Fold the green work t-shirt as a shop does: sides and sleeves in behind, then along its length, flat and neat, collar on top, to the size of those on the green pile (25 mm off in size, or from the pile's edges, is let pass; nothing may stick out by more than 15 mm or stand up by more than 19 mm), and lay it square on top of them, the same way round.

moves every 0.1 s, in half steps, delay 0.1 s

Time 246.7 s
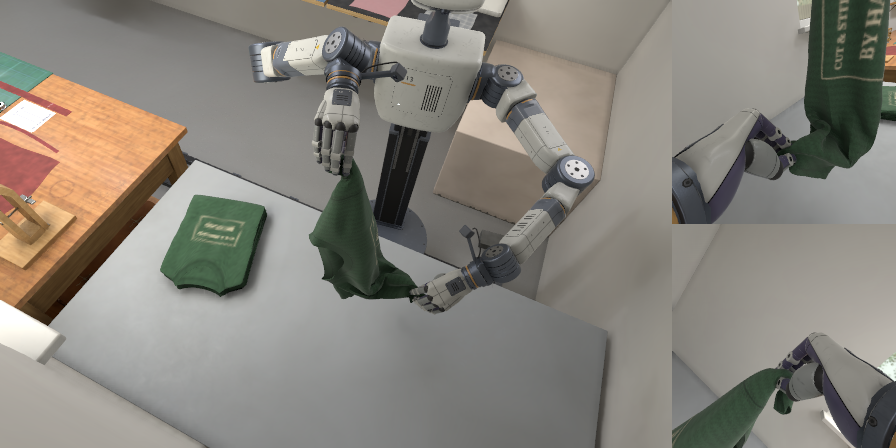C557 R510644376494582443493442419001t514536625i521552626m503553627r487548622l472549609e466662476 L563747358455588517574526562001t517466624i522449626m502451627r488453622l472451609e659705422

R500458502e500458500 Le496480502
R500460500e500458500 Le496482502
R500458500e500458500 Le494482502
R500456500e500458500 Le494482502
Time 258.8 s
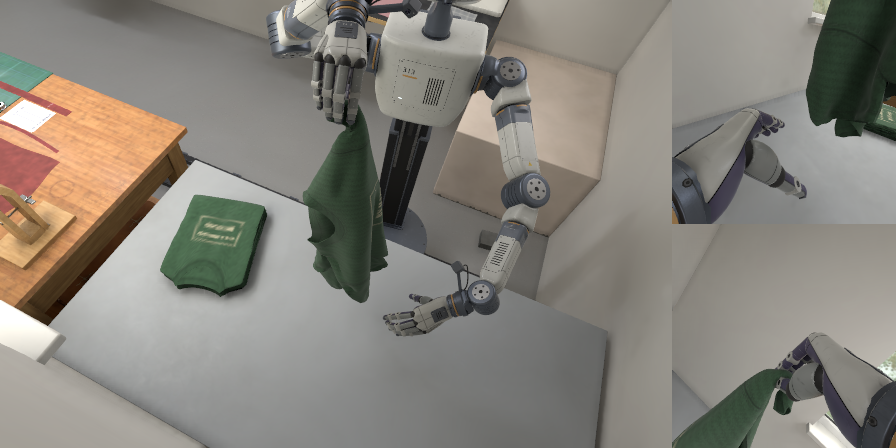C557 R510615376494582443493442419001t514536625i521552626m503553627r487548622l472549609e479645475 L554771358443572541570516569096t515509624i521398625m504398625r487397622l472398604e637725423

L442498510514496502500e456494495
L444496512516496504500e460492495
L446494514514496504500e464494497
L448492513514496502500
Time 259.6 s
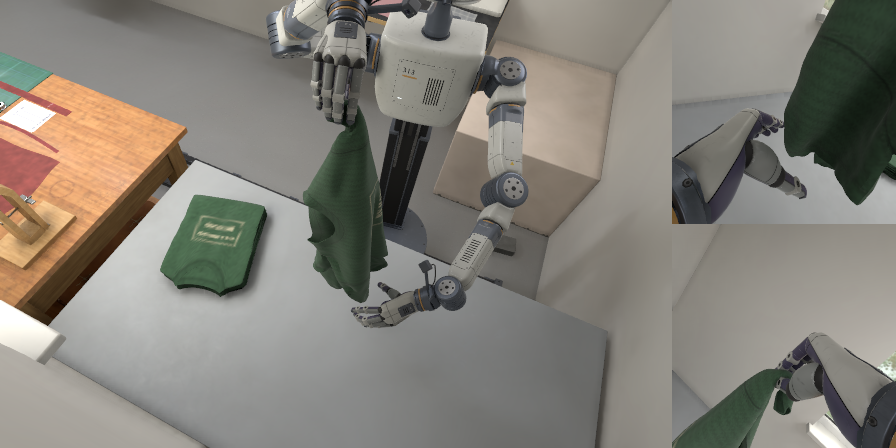C557 R510615376494582443493442419001t514536625i521552626m503553627r487548622l472549609e479645475 L532767364439560551566504575096t515509624i521398625m504398625r487397622l472398604e624723422

L472482513510498502500
L478484511508498502500
L486490508
hold
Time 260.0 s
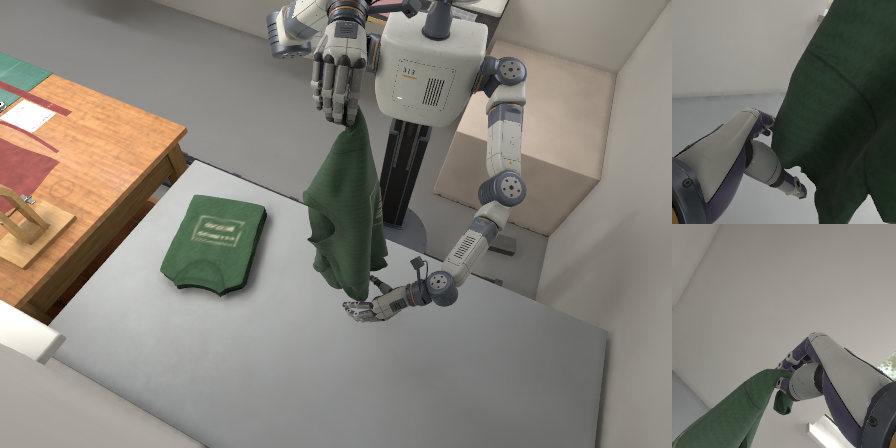C557 R510615376494582443493442419001t514536625i521552626m503553627r487548622l472549609e479645475 L528764366437557553565500576096t515509624i521398625m504398625r487397622l472398604e622722422

L500500500
hold
hold
hold
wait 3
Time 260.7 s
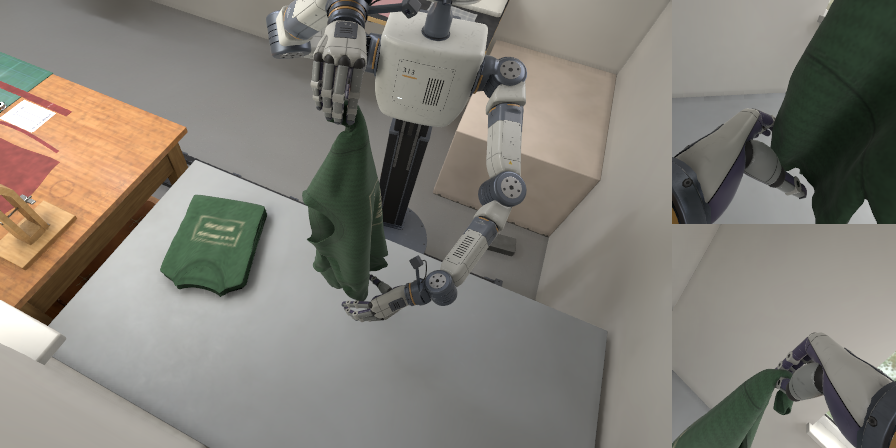C557 R510615376494582443493442419001t514536625i521552626m503553627r487548622l472549609e479645475 L528764366437557553565500576096t515509624i521398625m504398625r487397622l472398604e622722422

Lt500495500i500503500m500505500r500505500l500501500
hold
Lt500495500i500504500m500505500r500505500
Lt500495500i500504500m500505500r500505500l500503502
Lt500495500i500504500m500505500r500505500l500513505
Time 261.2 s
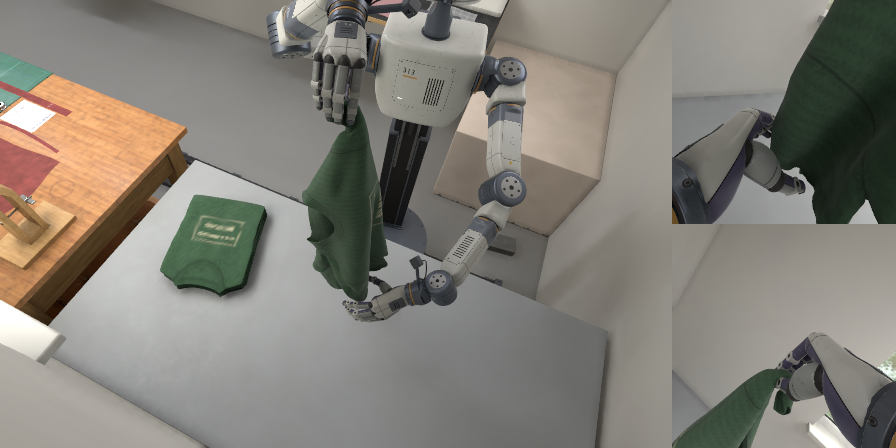C557 R510615376494582443493442419001t514536625i521552626m503553627r487548622l472549609e479645475 L528764366437557553565500576084t515502624i521403626m504404625r488404622l472400604e622722422

Lt500495500i500504500m500505500r500505500l500518505
L500498500t500495500i500503500m500505500r500505500l500501500
Lt500495500i500504500m500505500r500505500l500503501
Lt500495500i500504500m500505500r500505500l500507501
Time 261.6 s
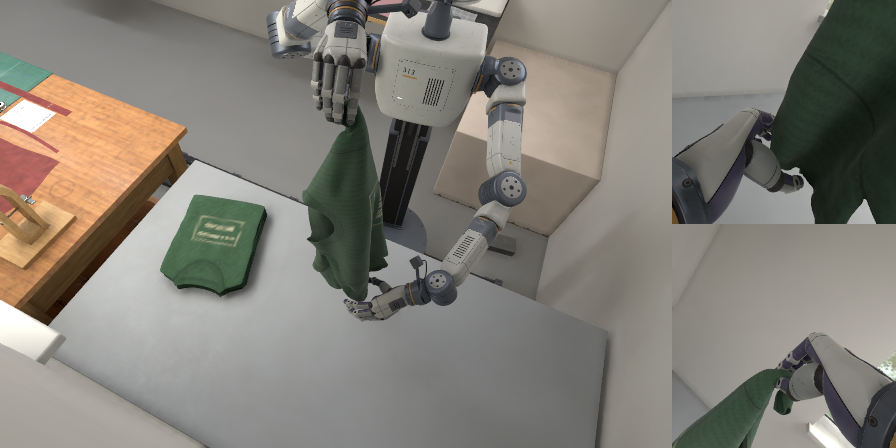C557 R510615376494582443493442419001t514536625i521552626m503553627r487548622l472549609e479645475 L528764366437557553565500576072t515496624i521408626m504410625r488410621l472409608e622722422

Lt500495500i500504500m500505500r500505500l500510501
Lt500495500i500504500m500505500r500505500
Lt500495500i500504500m500505500r500505500l500504500
Lt500496500i500504500m500505500r500505500l500506500
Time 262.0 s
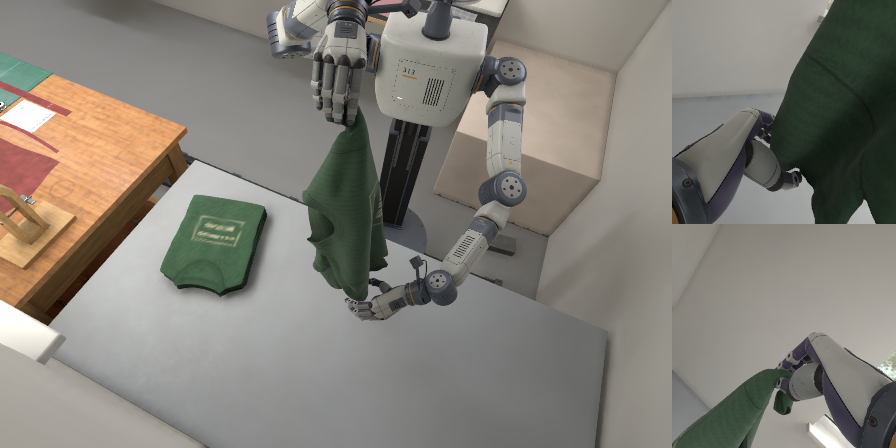C557 R510615376494582443493442419001t514536625i521552626m503553627r487548622l472549609e479645475 L528764366437557553565500576061t515490624i521413626m504417625r488416621l472420609e622722422

Lt500496500i500504500m500505500r500505500l500506500
Lt500496500i500504500m500505500r500505500l500505500
Lt500496500i500504500m500505500r500505500l500505500
Lt500496500i500505500m500505500r500505500l500505500
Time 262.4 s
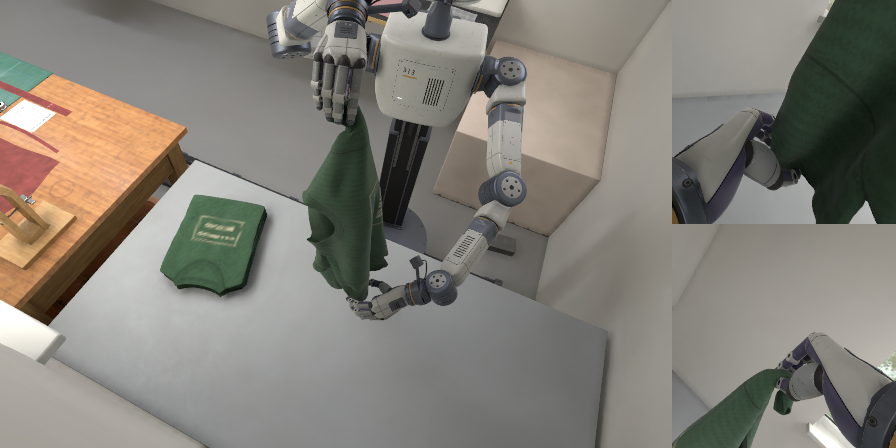C557 R510615376494582443493442419001t514536625i521552626m503553627r487548622l472549609e479645475 L528764366437557553565500576050t515486624i521418626m504423625r488422622l472427609e622722422

Lt500496500i500505500m500505500r500505500l500505500
Lt500496500i500505500m500505500r500505500l500505500
Lt500496500i500505500m500505500r500505500l500505500
Lt500496500i500506500m500505500r500505500l500505500
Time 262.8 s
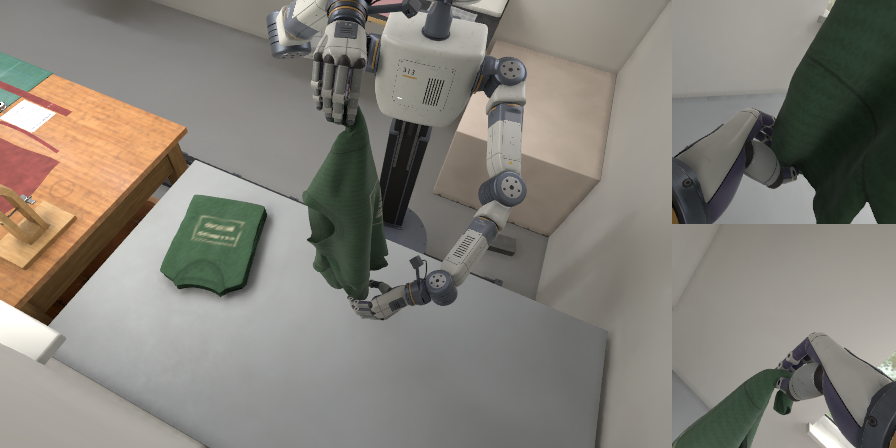C557 R510615376494582443493442419001t514536625i521552626m503553627r487548622l472549609e479645475 L528764366437557553565500576040t515481624i521424626m504429625r488429622l472433609e622722422

Lt500496500i500506500m500505500r500505500l500505500
Lt500495500i500506500m500505500r500505500l500505500
Lt500495500i500506500m500505500r500505500l500505500
Lt500495500i500506500m500505500r500505500l500505500
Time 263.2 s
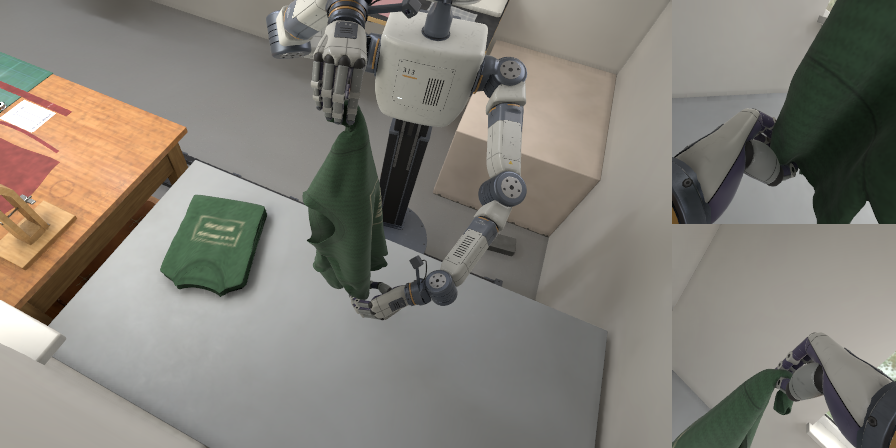C557 R510615376494582443493442419001t514536625i521552626m503553627r487548622l472549609e479645475 L528764366437557553565500576028t515476624i521431626m504435625r488435622l472440609e622722422

Lt500495500i500506500m500505500r500505500l501505500
Lt500495500i500506500m500505500r500505500l501505500
Lt500495500i500506500m500505500r500505500l500505500
Lt500495500i500507500m500505500r500505500l500505500
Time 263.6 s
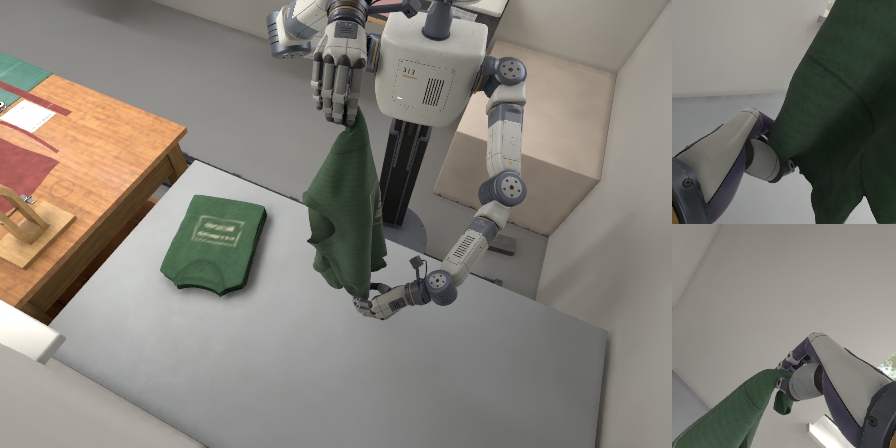C557 R510615376494582443493442419001t514536625i521552626m503553627r487548622l472549609e479645475 L528764366437557553565500576015t515470624i521439626m504441626r488441622l473446609e622722422

Lt500495500i500507500m500506500r500505500l500505500
Lt500495500i500507500m500506500r500505500
Lt499495500i500507500m500506500r500505500
Lt499495500i500507499m500506500r500505500
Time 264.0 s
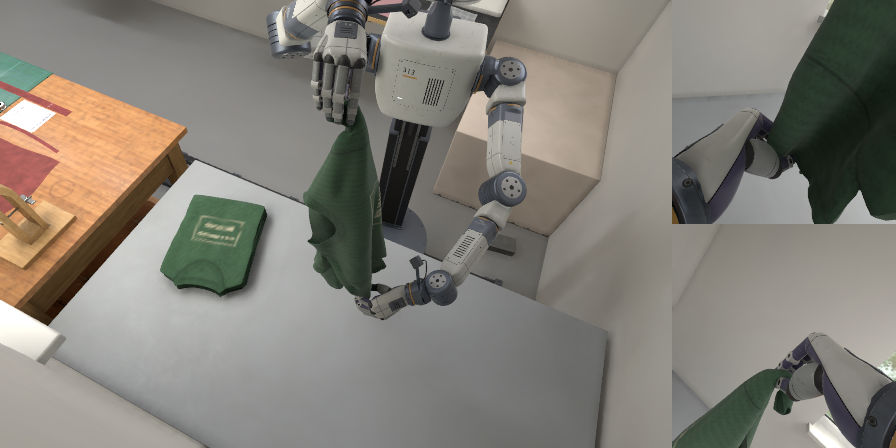C557 R510615376494582443493442419001t514536625i521552626m503553627r487548622l472549609e479645475 L528764366437557553565500576002t515464625i521447626m504448626r488447622l472451609e622722422

Lt500494500i500507498m500505500r500505500
Lt500493499r500505500
hold
Lt502481493i499511496m500507496
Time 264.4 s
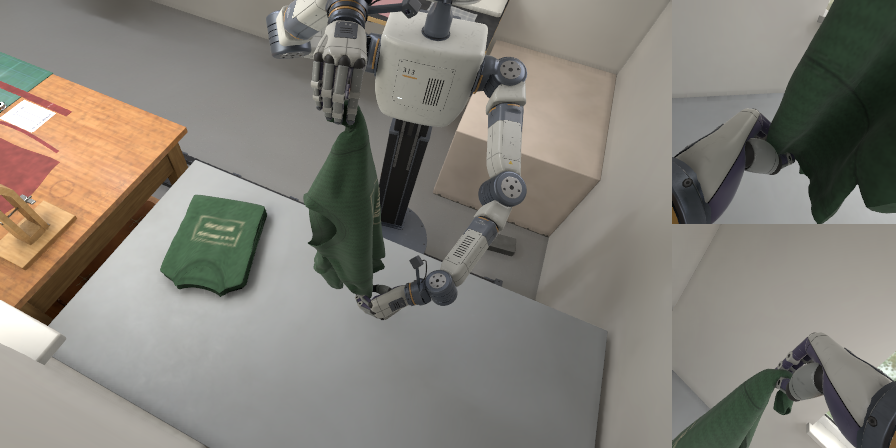C557 R510615376494582443493442419001t514536625i521552626m503553627r487548622l472549609e479645475 L528764366437557553565500576000t515463626i522450626m504451627r488453622l472451609e622722422

Lt504466484i497518491m501511493
Lt506456475i496525487m501514492
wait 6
L500498502
hold
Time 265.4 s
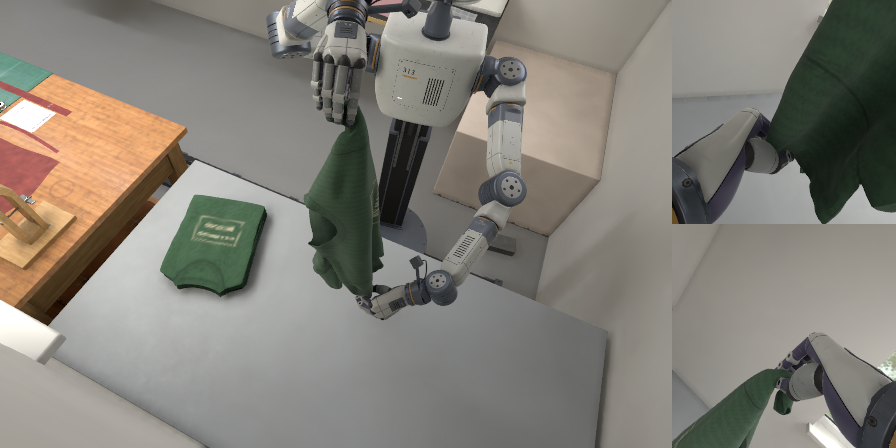C557 R510615376494582443493442419001t514536625i521552626m503553627r487548622l472549609e479645475 L527764366437557553565500576000t515461625i522449626m505451626r488454622l472451609e623722422

L500498500
hold
L498498500
hold
hold
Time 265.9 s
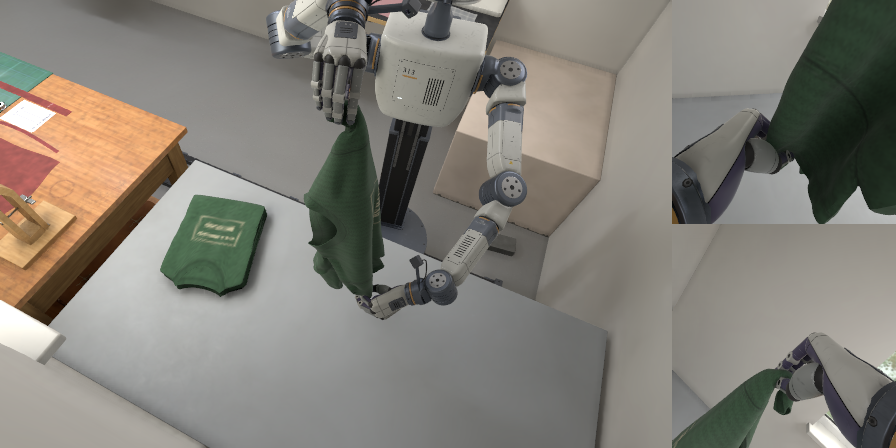C557 R510615376494582443493442419001t514536625i521552626m503553627r487548622l472549609e479645475 L527763366437557553565500576000t515461625i522449626m505451626r488454622l472451609e623722422

hold
L500498500
hold
L500498500
hold
L500498500
hold
L500498500
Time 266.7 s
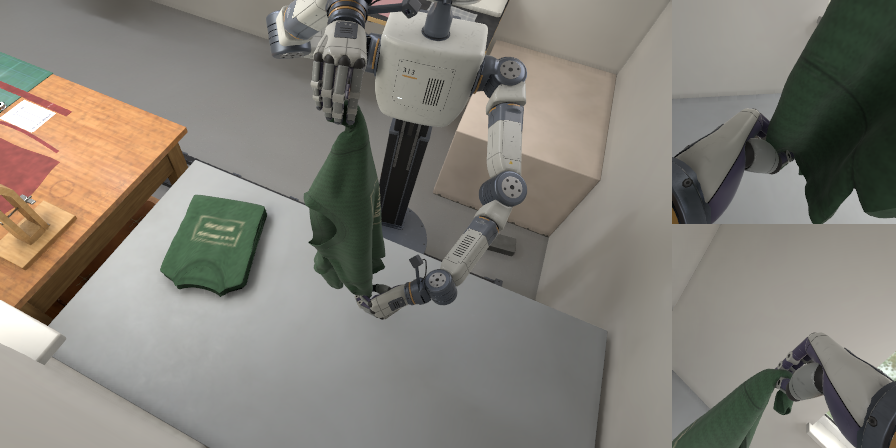C557 R510615376494582443493442419001t514536625i521552626m503553627r487548622l472549609e479645475 L527763366437557553565500576000t515460625i522449626m505451626r488454622l472451609e623721422

L500498500500498498500
hold
L500498502500500500500
hold
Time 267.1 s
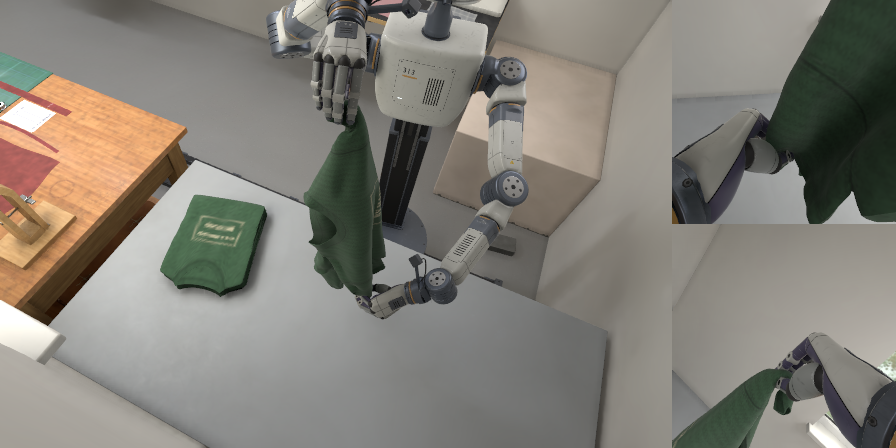C557 R510615376494582443493442419001t514536625i521552626m503553627r487548622l472549609e479645475 L527763366437558553564500577000t515460625i522449626m505451626r488454622l472451609e623721422

hold
L498500500
hold
L498498500
hold
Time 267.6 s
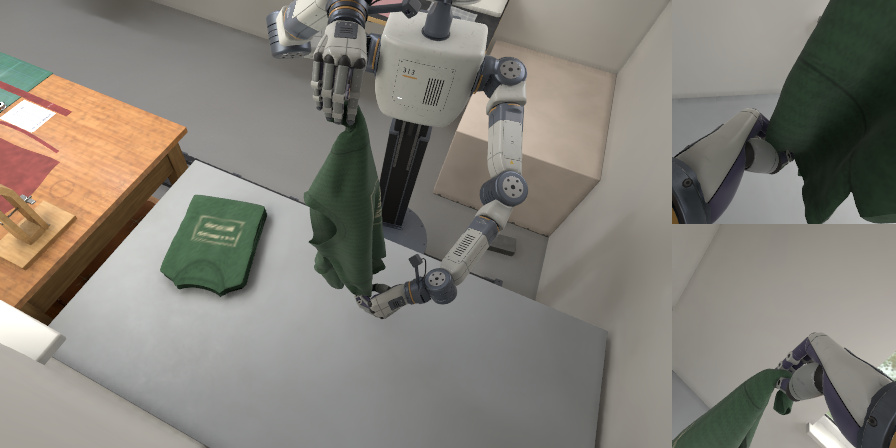C557 R510615376494582443493442419001t514536625i521552626m503553627r487548622l472549609e479645475 L527763366437557553564500577000t515460625i522449626m505451626r488454622l472451609e623721422

hold
hold
L500498500
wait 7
R500504504 L514496496498498498500
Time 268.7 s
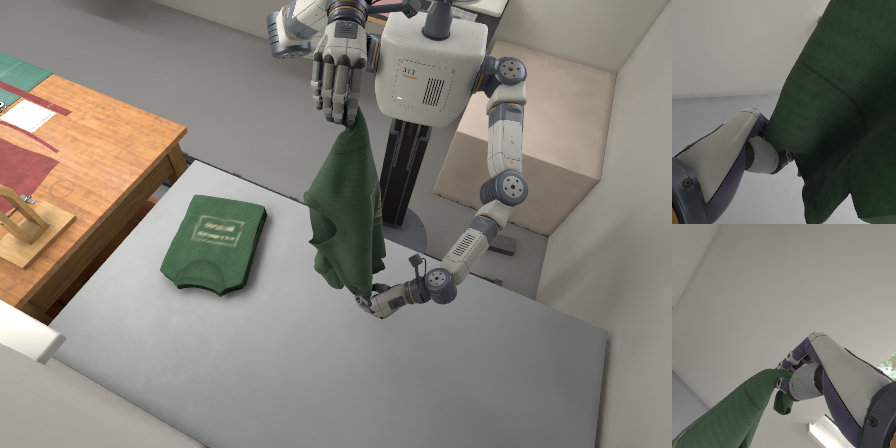C557 R510615376494582443493442419001t514536625i521552626m503553627r487548622l472549609e479645475 L527762366437557553564500577000t515460625i522449626m505451626r488454622l472451609e623721422

R498508508502500498500 L530492489496498498500
R496512510 L542490485494498496500
R498512510 L544488487492498496500
R498516512502502500500 L548484485492496496500e550482495
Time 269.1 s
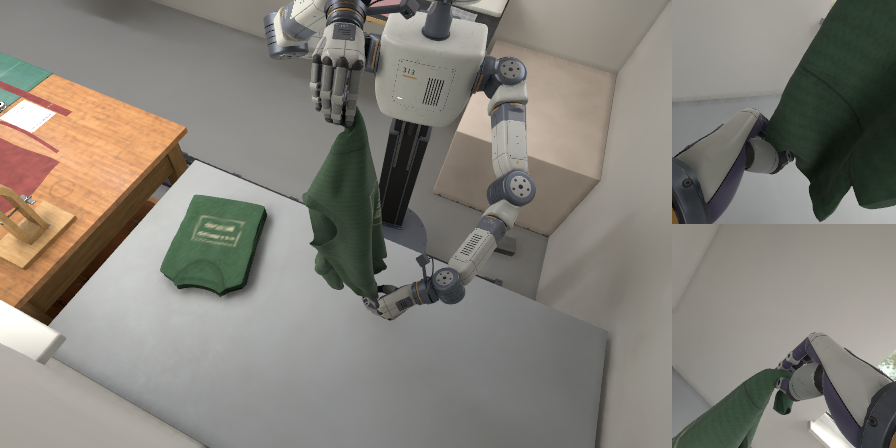C557 R510617378495582443493443418001t514536625i521552626m503553627r487548622l472549609e477647475 L534761363438561549563502578000t515460625i522449626m505451626r488454622l472451609e630720421

R498516514 L550482485492496496500
R498516514 L554478484492496496500
R496516514502500500500 L558478486492498496500
R496518516504502500500 L560474484492496496500
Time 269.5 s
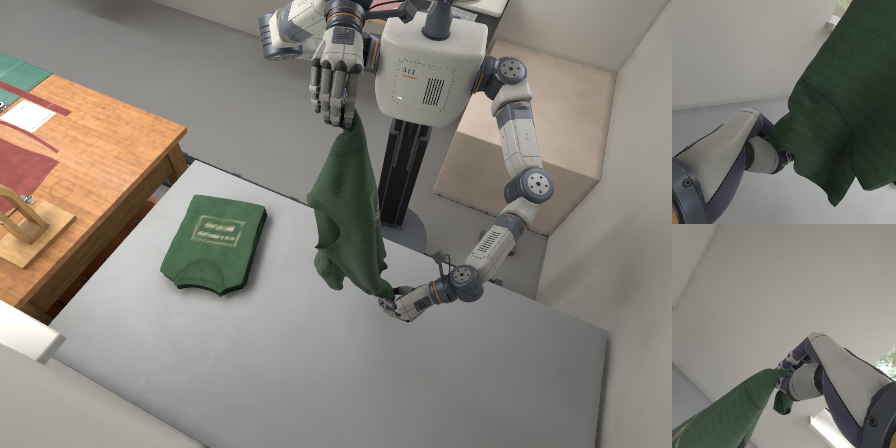C557 R509621381495583444492444418001t514536625i521552626m503553627r487548622l472549609e473649477 L545757360438565544561505579000t515460625i522449626m505451626r488454622l472451609e641716420

R496520516 L562472484490496494500
R497520518 L562468486490496494500
R497520518502500498500 L564466488490496494500e556470506
R497520520504500498500 L566462488490496494500e556466508
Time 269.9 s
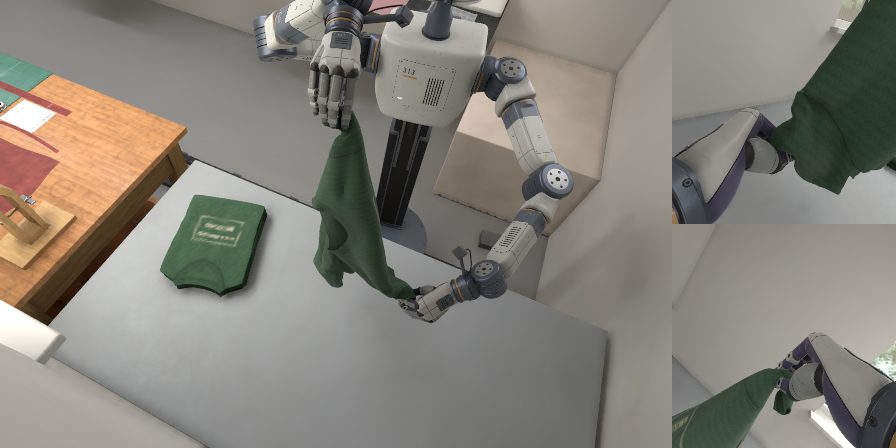C557 R508625384494584445491445417001t514536625i521552626m503553627r487548622l472549609e470651479 L557751357439570537559508581000t515460625i522449626m505451626r488454622l472451609e652712421

R497520520504502500500 L568460488490496494500
R497522520504502500500 L568458488490496494500
R497522518 L568456490488496494500
R497522520504500500500 L568450490488496494500
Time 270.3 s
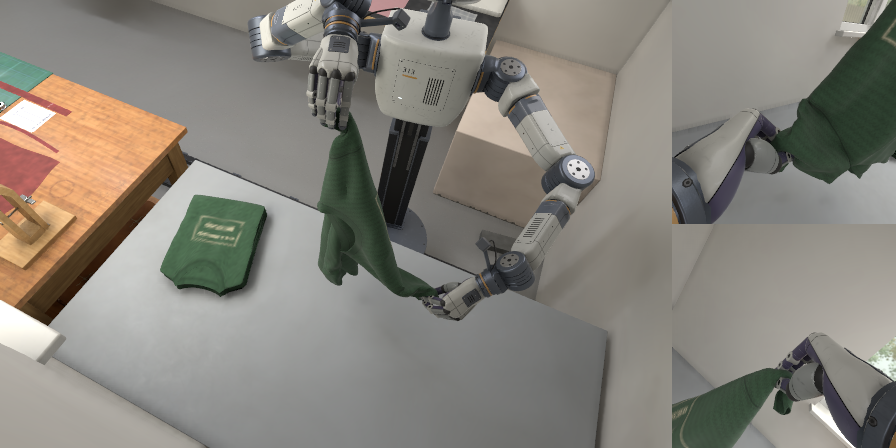C557 R508630388494585447490447416001t514536625i521552626m503553627r487548622l472549609e466653481 L571742354441575529557512582000t515460625i522449626m505451626r488454622l472451609e663706424

R497522522504502500500 L568450492488496494500
R497522522 L568446494488494494500e549466519
R497524522 L566446494488494492500e549462525
R497524522504500500500 L566442494488494492500e545466525
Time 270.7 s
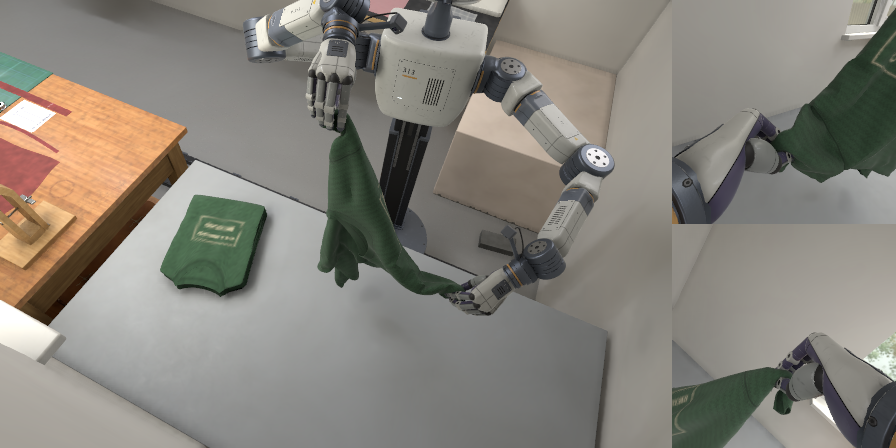C557 R507634392494586449489448415001t514536625i521552626m503553627r487548622l472549609e463656483 L585732352444580520554517583000t515460625i522449626m505451626r488454622l472451609e673699428

R497524522504502498500 L566442496488496494500e543470527
R497522522504502498500 L564442496488496494500
R497524522 L564440496488496494500
R497522522504500500500 L560438498488496492500
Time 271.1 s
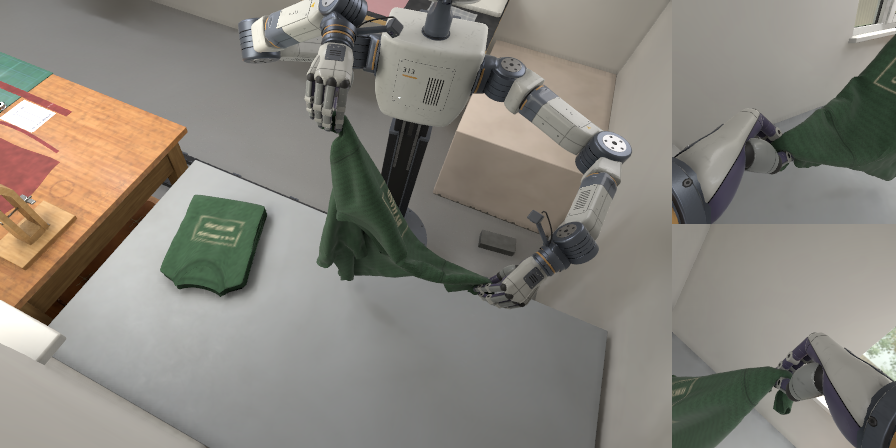C557 R506639397494587451488450414001t514536625i521552626m503553627r487548622l472549609e459658486 L599720351447584511552522583000t515460625i522449626m505451626r488454622l472451609e681693433

R497524522504502500500e487504518 L560436498488494492500
R497524522504502500500 L556434500490494494500
R497522522 L554432502488496494500
R499520520504500500500 L552432503488496494500
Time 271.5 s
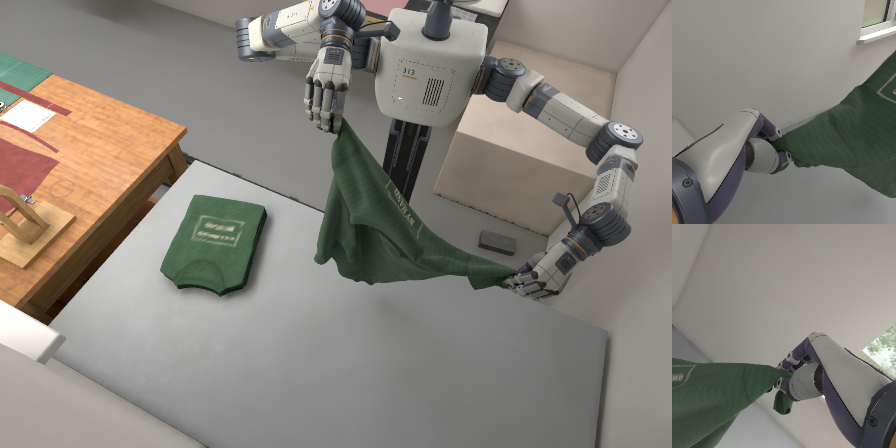C557 R506645401493588453487452413001t514536625i521552626m503553627r487548622l472549609e456659489 L610707350451587502550527582000t515460625i522449626m505451626r488454622l472451609e687689438

R497522520504502498500 L550436503488496494500
R499522520 L548436503490494494500e517474518
R497522520502502500500 L546434503490494494500e515474518
R497520520504500500500 L542432505488496494500e512476516
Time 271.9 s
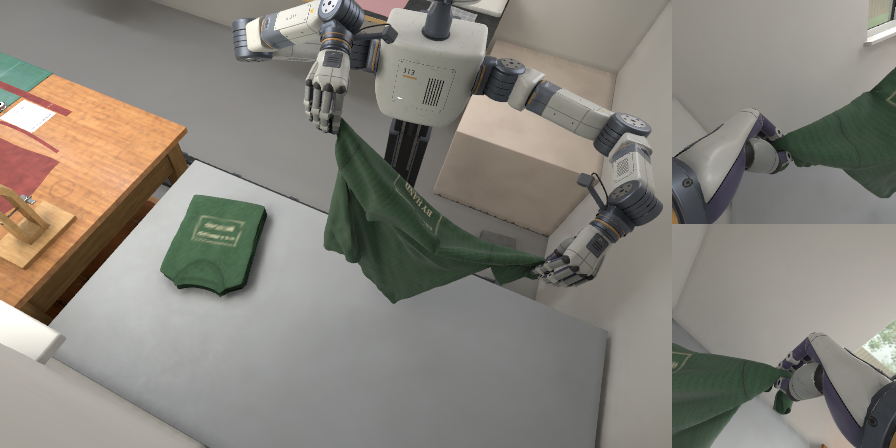C557 R505649405493589454486454413001t514536625i521552626m503553627r487548622l472549609e454661491 L620694350454589493548531582000t515460625i522449626m505451626r488454622l472451609e691684442

R497520520504500500500 L540436505488496494500
R497518518 L536438505490496494500
R499520518502502500500 L532440505492496494500
R498518516 L530440505490496494500
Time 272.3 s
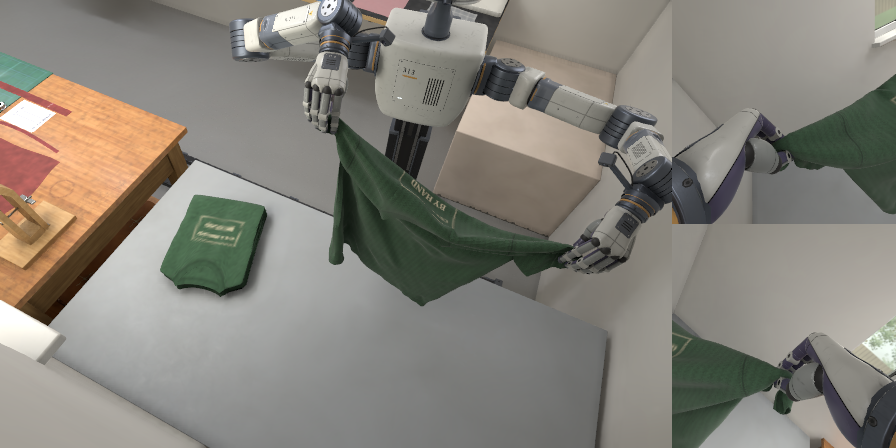C557 R505653409493589456486455412001t514536625i521552626m503553627r487548622l472549609e452663494 L628681351458590485547536581000t515460625i522449626m505451626r488454622l472451609e692681444

R496518516504502500500 L528442505490496494500
R496516516 L526444507492496496500
R498514516 L520446507492496496500
R498514514502500498500 L518450507492496496500
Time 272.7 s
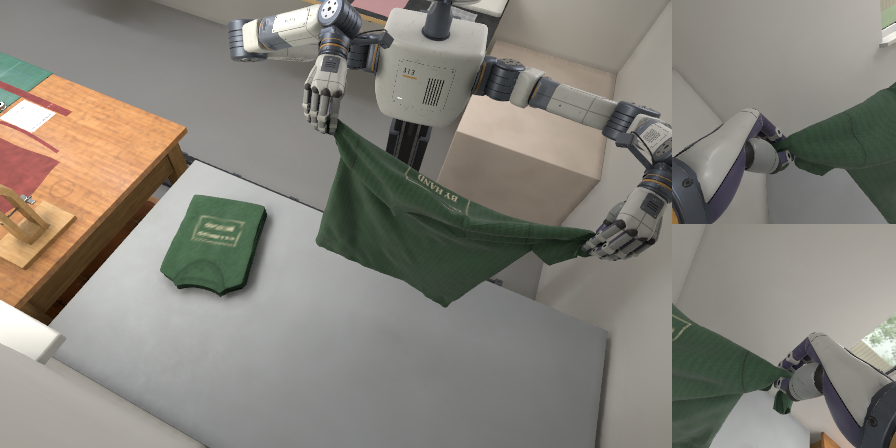C557 R504657413493590457485456411001t514536625i521552626m503553627r487548622l472549609e450665495 L634669352461590478546539580000t515460625i522449626m505451627r488454622l472451609e693678445

R498514512 L516452506492498496500
R498512512502500500500 L514458506494498496500
R498510510 L512464504496498496500e498482506
R498506506502502500500 L508478504498498498500
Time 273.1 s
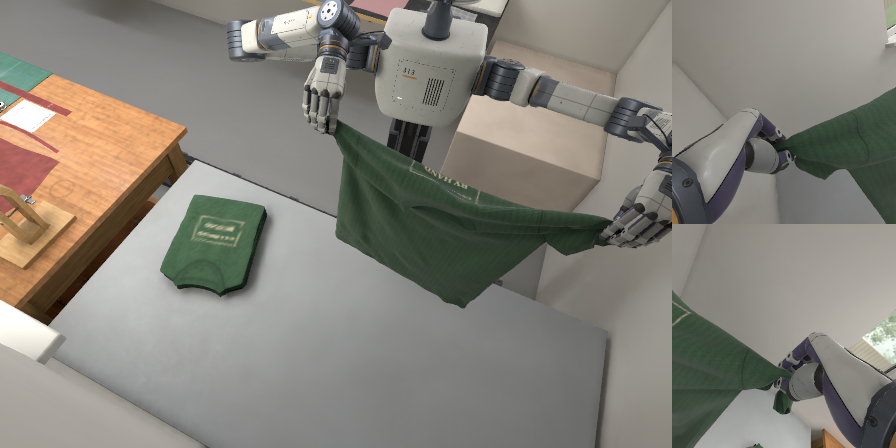C557 R504659415493590458485457411001t514536625i521552626m503553627r487548622l472549609e449666497 L637661353464590473546542579000t515460625i522449626m505451627r488454622l472451609e692675445

L504490502
hold
hold
hold
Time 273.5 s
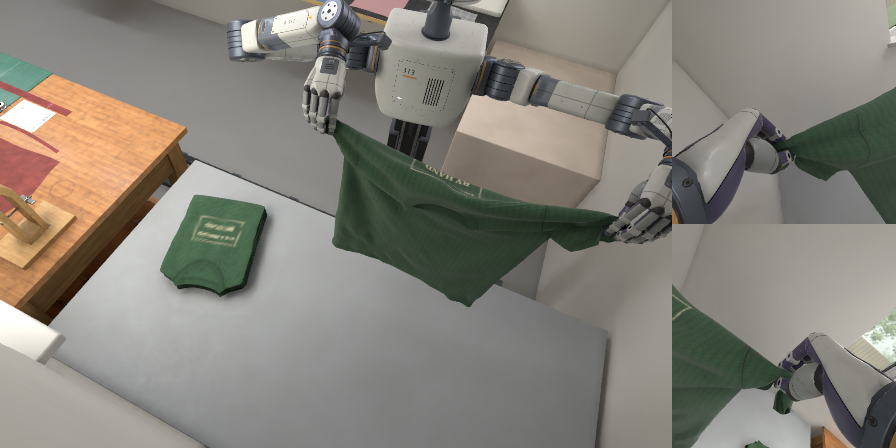C557 R504660415493591459484458411001t514536625i521552626m503553627r487548622l472549609e449666497 L637659353465590473545542579000t515460625i522449626m505451627r488454622l472451609e692674446

hold
hold
hold
hold
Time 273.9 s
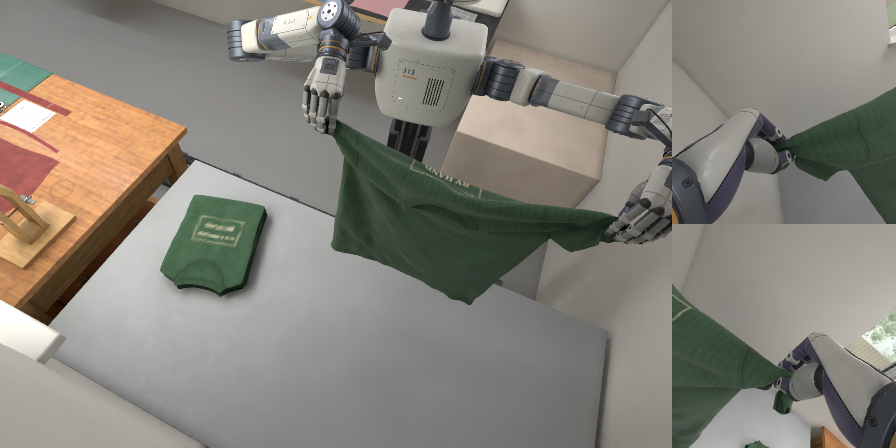C557 R504660415493591459484458411001t514536625i521552626m503553627r487548622l472549609e449666497 L637659353465589473545542579000t515460625i522449626m505451627r488454622l472451609e692674446

hold
hold
hold
hold
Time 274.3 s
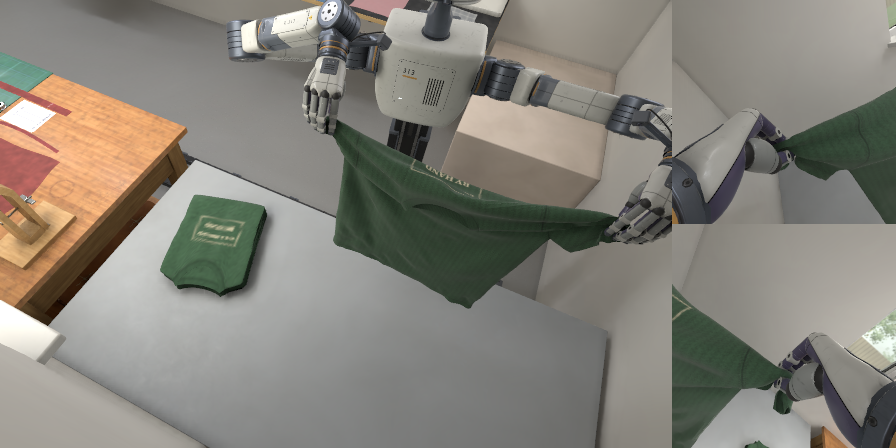C557 R504660415493591459484458411001t514536625i521552626m503553627r487548622l472549609e449666497 L637660353465590473545542579000t515460625i522449626m505451627r488454622l472451609e692674446

hold
hold
hold
hold
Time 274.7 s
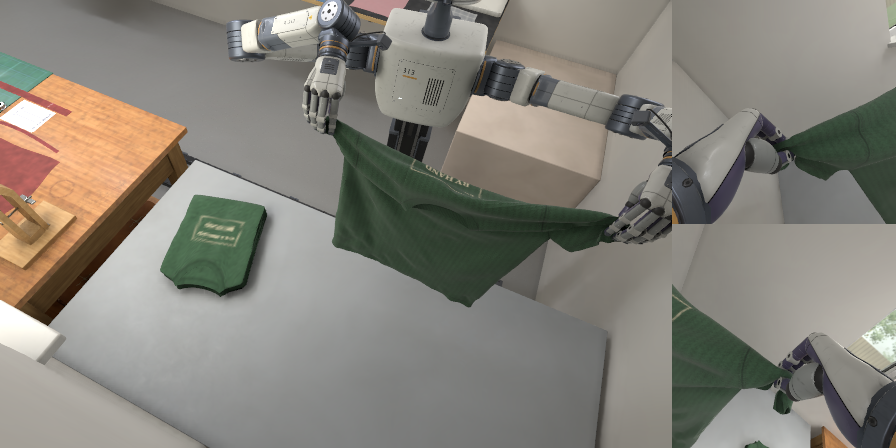C557 R504660415493591459484458411001t514536625i521552626m503553627r487548622l472549609e449666497 L637660353465589473545542579000t515460625i522449626m505451627r488454622l472451609e692674446

hold
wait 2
R500504500 L500504500
R500514500e500512502 L500514500e502516500
R500530500e500528504 L500530500e502532500
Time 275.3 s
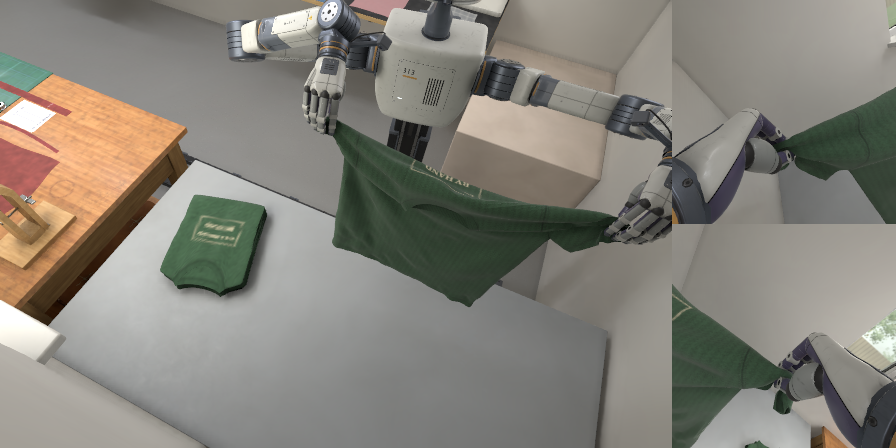C557 R504661415493591459484458411001t514536625i521552626m503553627r487548622l472549609e449667497 L637661353464589473545542579000t515460625i522449626m505451627r488454622l472451609e692675446

R500544500e498542502 L500546500e502546502
R500552500e498548502 L500552500e504548504
R500552500e498548502 L500550500e504548504
R500544500e500546502 L500546500e502546502
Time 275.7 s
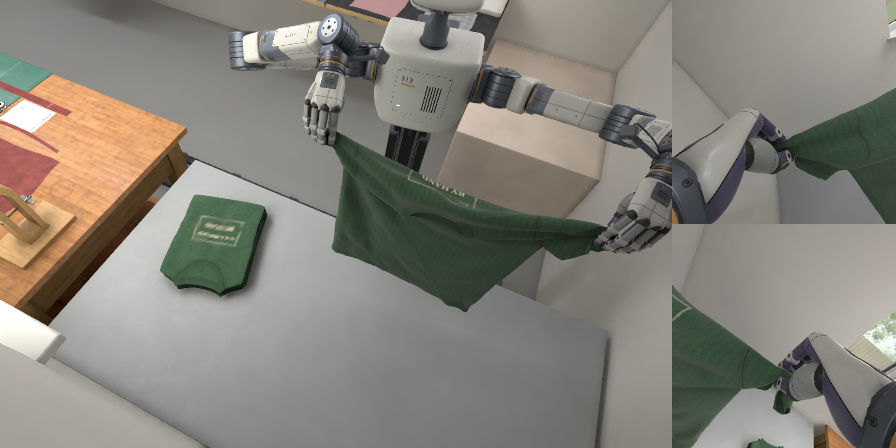C557 R504671415493591459484458411001t514536625i521552626m503553627r487548622l472549609e448676498 L637671353465589473545542579000t515460625i522449626m505451627r488454622l472451609e693684446

R500542502e500546500 L500544500e500546500
R500542502e500544500 L500542500e500546500
R500542500e500542500 L500540500e500542500
R500540500e500542500 L500540500e500542500
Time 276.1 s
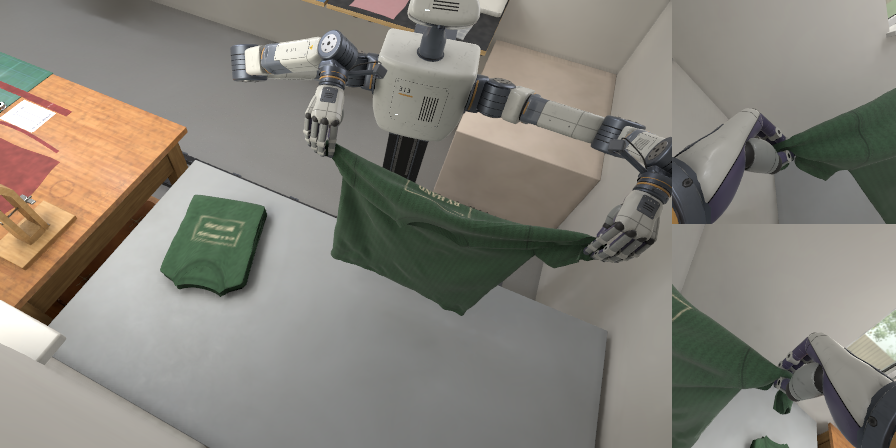C557 R504680415493591459484458411001t514536625i521552626m503553627r487548622l472549609e448685498 L637680353464589473545542579000t515460625i522449626m505451627r488454622l472451609e693693446

R500540500e500542500 L500540500e500542500
R500538500e500542500 L500540500e500542500
R500530500e502536500 L500530500e498538498
R500518502e502524500 L500518500e496524498
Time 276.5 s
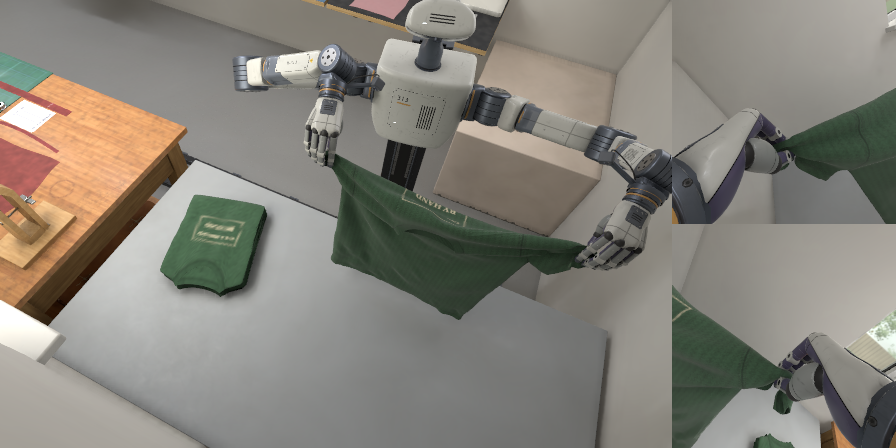C557 R504688415493591459484458411001t514536625i521552626m503553627r487548622l472549609e449693497 L637688353464589473545542579000t515460625i522449626m505451627r488454622l472451609e693702446

L500504502
hold
hold
R500500500
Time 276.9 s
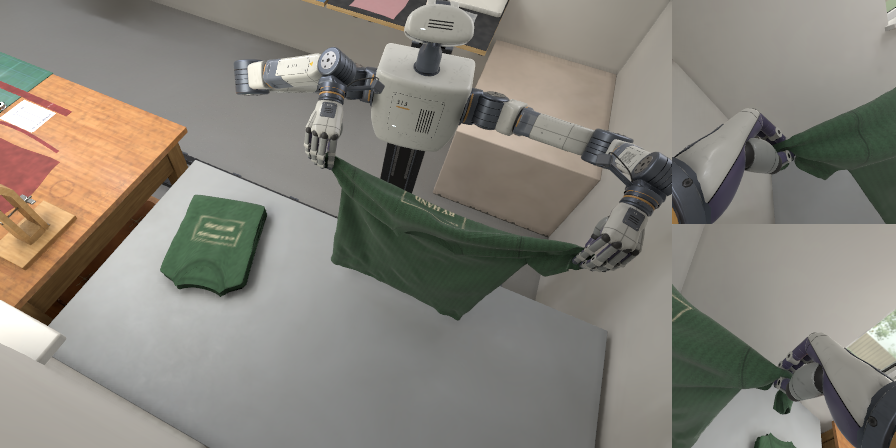C557 R504688416493591459484458411001t514536625i521552626m503553627r487548622l472549609e449694497 L637688353465589473545542579000t515460625i522449626m505451627r488454622l472451609e692703446

hold
hold
hold
hold
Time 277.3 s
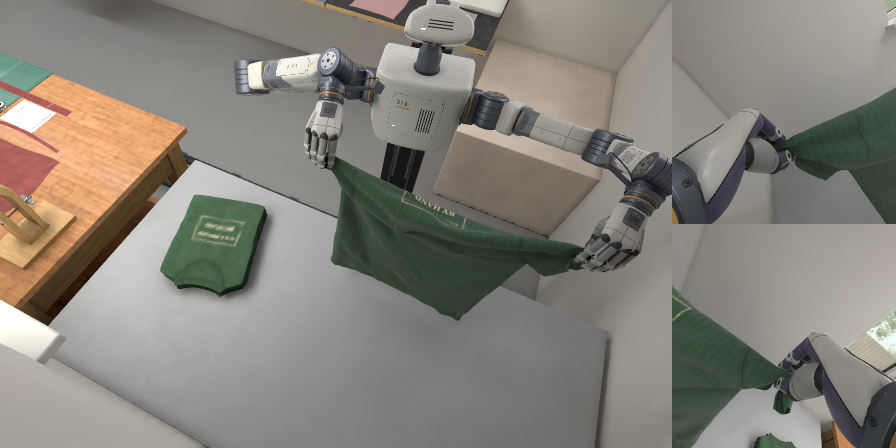C557 R504688415493591459484458411001t514536625i521552626m503553627r487548622l472549609e449694497 L637688353465590473545542579000t515460625i522449626m505451627r488454622l472451609e692703446

hold
hold
hold
hold
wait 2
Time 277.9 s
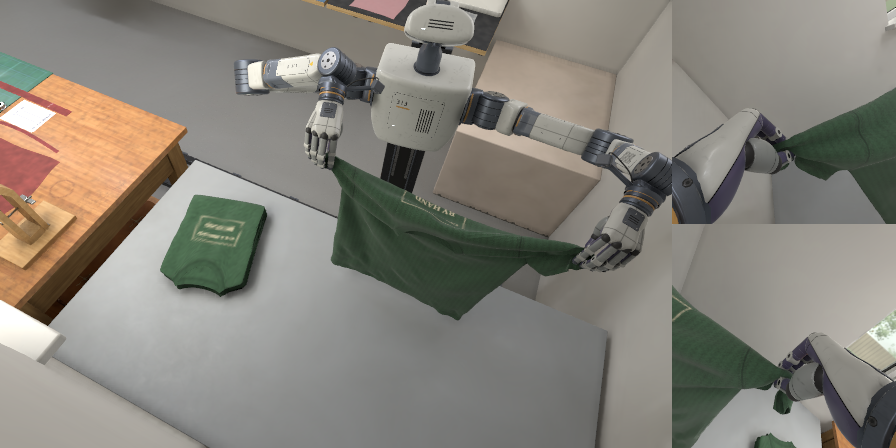C557 R504688415493591459484458411001t514536625i521552626m503553627r487548622l472549609e449694497 L637688353465590473545542579000t515460625i522449626m505451627r488454622l472451609e692703446

hold
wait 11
R498502512 L500500510
R495506526 L499500522500498500500
R491506538502502500500 L499498534
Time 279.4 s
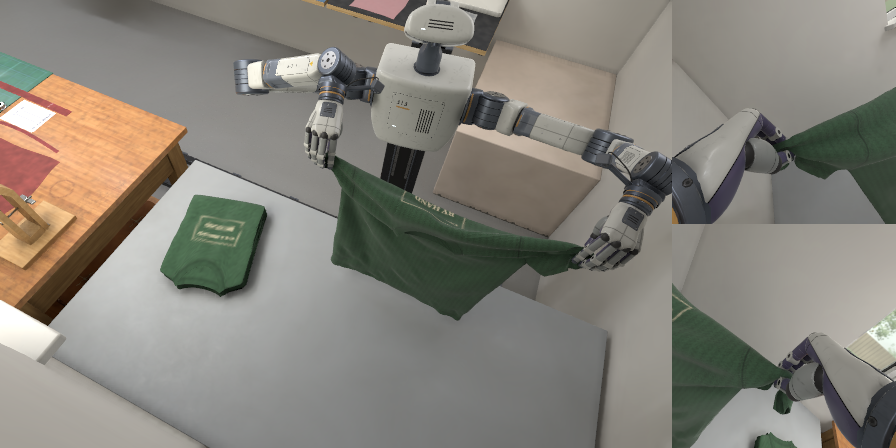C557 R503689417493591459484458411001t514536625i521552626m503553627r487548622l472549609e448695499 L637689355465590473545542579000t515460625i522449626m505451627r488454622l472451609e694703447

R491506542 L497496542502498500500
R489508546504502500500 L497498544502498498500
R489510548504502498500 L495500546504498498500
R487510550504504498500 L495500548504498498500
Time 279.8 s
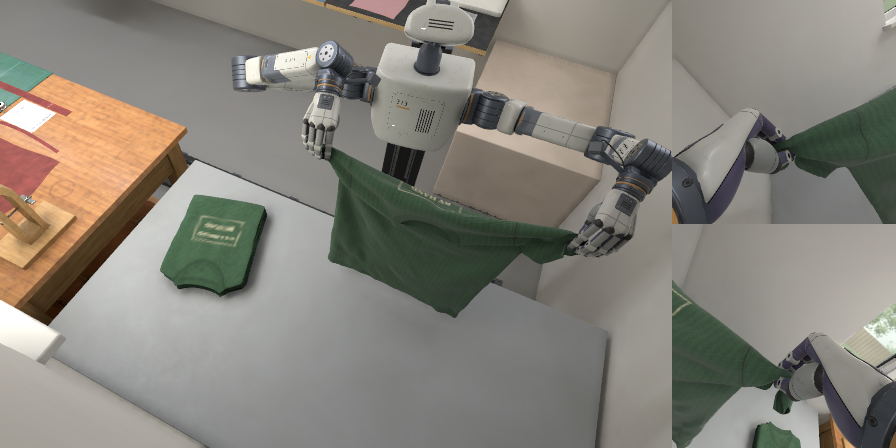C557 R501691427493592460482460410001t514536625i521552626m503553627r487548622l472549609e445696505 L636688364466590473544540580000t515460625i522449626m505451627r488454622l472451609e697705451

R488512554504504500500 L493498552504496500500
R486512556504504500500 L494500554
R486510556504504500500 L493502552502498498500
R486512554 L491502552504498498500
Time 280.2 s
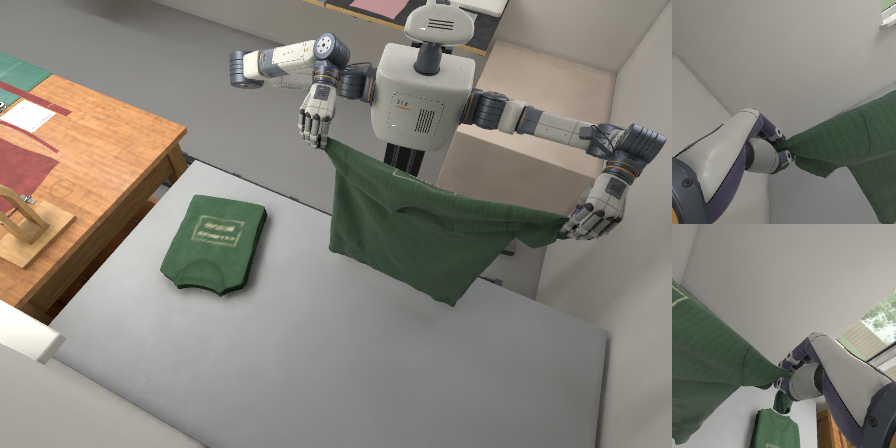C557 R499693438492592463479462410001t513536625i521552626m503553627r487548622l472549609e442698512 L635688374467591474542539582000t515460625i522449626m505451627r488454622l472451609e701707456

R485512552504502500500 L491502550504498498500
R483514552506502500500e489510546 L491502550504496498500
R485512550504504498500e491508544 L491502546
R485512546504504498500 L489504544502498500500
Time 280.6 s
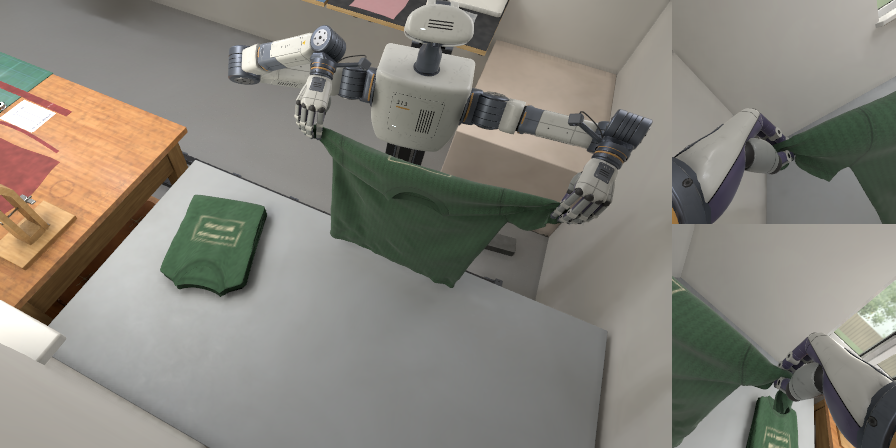C557 R496696449492593465477464410001t513536625i521552626m503553627r487548622l472549609e440701521 L633689385469592475541536584000t515460625i522449626m505451627r488454622l472451609e704708460

R487512540 L491504538502498500500
R489510534 L491506532504498498500
R491508528502502500500 L493504526
R492506516 L496502516
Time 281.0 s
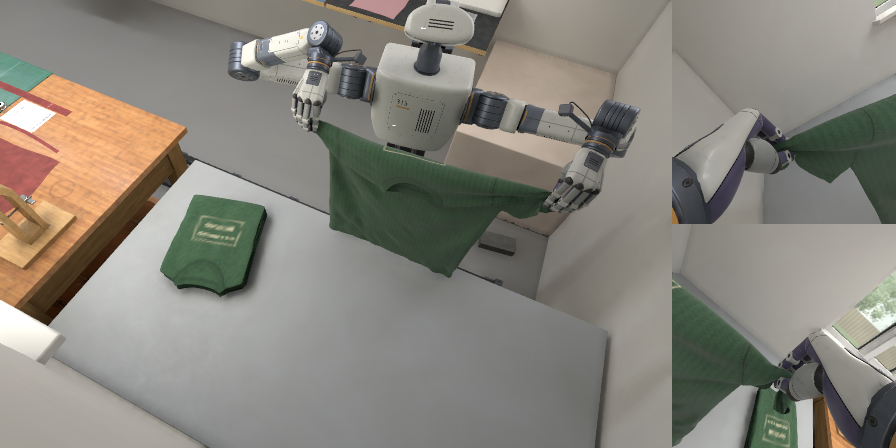C557 R493698456492594466476465409001t513536625i521552626m503553627r487548622l472549609e439703528 L632690392470592476540535585000t515460625i522449626m505451627r488454622l472451609e705709462

hold
hold
L500500498
hold
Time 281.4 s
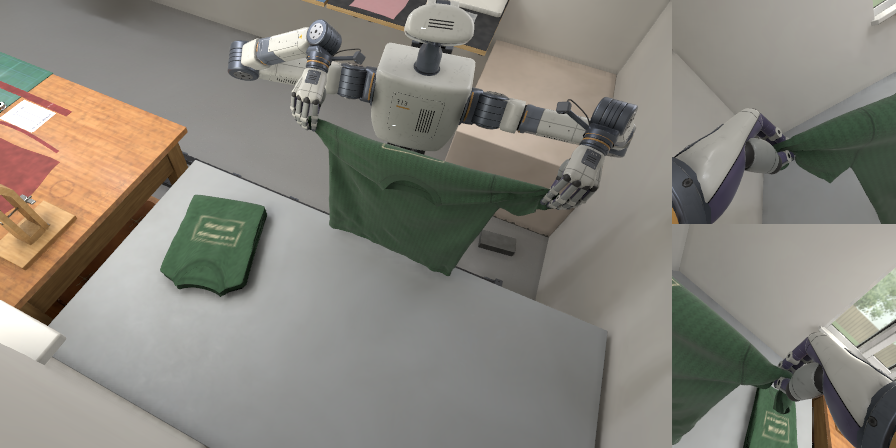C557 R493699457491594467476466409001t513536625i521552626m503553627r487548622l472549609e439704529 L632690392470592476540535585000t515460625i522449626m505451627r488454622l472451609e705709462

hold
hold
L500498502
hold
